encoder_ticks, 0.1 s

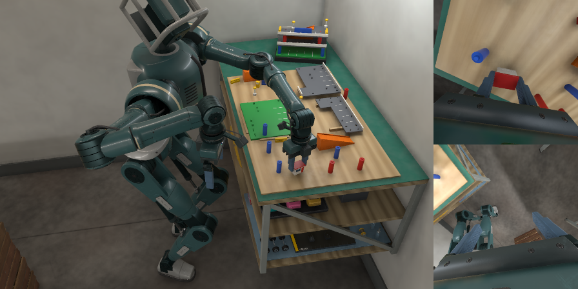R joints 26 109 -5 125 -63 98 -149, 288 -385 257, 0 0 -100, 0 -100 0, 110. L joints 87 -14 -99 45 -87 82 8, 519 -107 48, 1 1 -100, 77 64 1, 45. Torso joints 344. Base. Camera 506 -1180 1071, -19 73 -66, 97 22 -4
2345,3287,1990,3465,1327,3159,354,110,3033,1891,921,2559,1054,2978,2144,45,344,0,0,2048

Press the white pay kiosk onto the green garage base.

2340,3287,1994,3465,1328,3159,356,110,3078,1957,941,2677,1069,3006,2135,35,344,0,0,2048
